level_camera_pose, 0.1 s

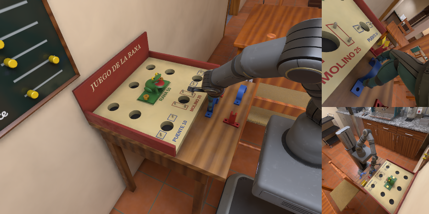R 174 589 602, 0 100 0, 48 0 88, 63, tips 13 3 105, 18 78 106, 3 78 105. Base. Camera 623, -5 70 71, 100 8 0
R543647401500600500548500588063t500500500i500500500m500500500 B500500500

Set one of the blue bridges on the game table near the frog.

R543645400500600500548500588047t501522499i499486501m500492500
